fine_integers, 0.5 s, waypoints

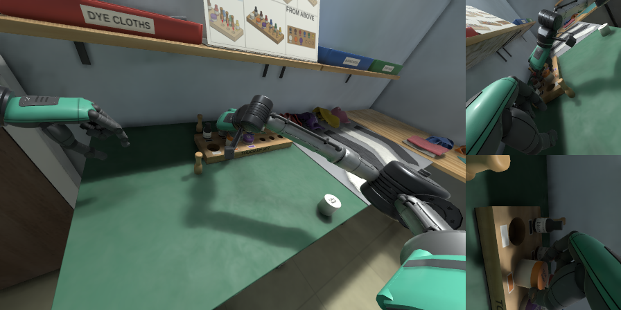R 646 -298 811, 33 -55 -77, 85 52 -1, 25, tips 15 19 124, 15 73 125, 7 45 63, -10 42 56, -21 42 51. L 580 35 867, 5 -43 -90, -11 89 -43, 21, tips 15 -22 124, 15 -71 125, 6 -44 75, -10 -40 66, -22 -39 59. Base. Head -28 20. Camera 246 -44 1106, 64 -44 -62, -44 -88 17
64568,-29776,81088,12193,21826,-4511,2479,1500,1910,12434,1499,7325,12534,655,4453,6277,-988,4212,5631,-2141,4153,5092,58043,3453,86683,-1918,30338,-6902,2063,1514,-2202,12437,1547,-7130,12546,647,-4400,7472,-999,-3996,6583,-2171,-3884,5944,0,0,0,-4896,3500

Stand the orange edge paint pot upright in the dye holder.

64536,-29714,79880,12196,21826,-4506,980,1540,3332,12200,1718,5962,12295,655,4455,6268,-1040,4165,5678,-2064,4080,5159,58039,3456,86684,-1925,30342,-6922,2076,1521,-2267,12438,1538,-7109,12543,643,-4392,7472,-1005,-3994,6593,-2152,-3931,5927,0,-1,0,-4885,3502
